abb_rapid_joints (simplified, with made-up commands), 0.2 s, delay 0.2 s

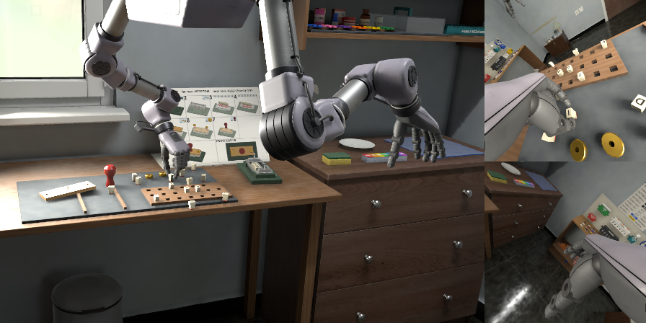R joints -19 28 129 16 -71 18, 385 -348 1072, 0 0 -100, 100 0 0, 96, tips 15 -12 123, 26 105 124, 5 106 125, -16 106 122, -40 102 103. L joints -18 37 80 80 -67 -103, 234 421 835, 0 0 -100, -19 98 0, 12, tips 15 -27 125, 22 -66 125, 5 -43 74, -11 -40 66, -27 -37 60. Torso joints 668. Base. Camera -688 -1052 1413, 61 74 -29, 78 -62 6
T_ROB_R: MoveAbsJ [-18.7,28.0,129.5,16.2,-71.3,18.3], v10, fine, tool0;
T_ROB_R: g_MoveTo 96.0;
T_ROB_R: Set_thumb [15.0,-12.0,123.1];
T_ROB_R: Set_index [25.9,105.4,124.4];
T_ROB_R: Set_middle [5.0,106.3,125.3];
T_ROB_R: Set_ring [-16.1,106.2,121.7];
T_ROB_R: Set_little [-39.7,102.0,103.2];
T_ROB_L: MoveAbsJ [-17.6,37.3,80.0,80.4,-67.4,-102.9], v10, fine, tool0;
T_ROB_L: g_MoveTo 12.4;
T_ROB_L: Set_thumb [15.1,-27.3,124.6];
T_ROB_L: Set_index [22.2,-66.0,125.4];
T_ROB_L: Set_middle [5.0,-43.4,73.9];
T_ROB_L: Set_ring [-11.3,-40.0,66.0];
T_ROB_L: Set_little [-27.0,-37.5,59.6];
Set_torso [668.2];
Set_base [0.0,0.0,0.0];

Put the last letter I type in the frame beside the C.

T_ROB_R: MoveAbsJ [-18.7,28.1,129.4,16.3,-71.3,18.4], v10, fine, tool0;
T_ROB_L: MoveAbsJ [-17.5,37.2,79.9,80.2,-67.4,-103.0], v10, fine, tool0;
T_ROB_L: g_MoveTo 6.8;
T_ROB_L: Set_thumb [15.2,-32.3,124.6];
T_ROB_L: Set_index [22.2,-62.5,125.4];
T_ROB_L: Set_middle [5.0,-44.0,73.7];
T_ROB_L: Set_ring [-11.4,-39.9,66.1];
T_ROB_L: Set_little [-27.3,-37.4,59.7];
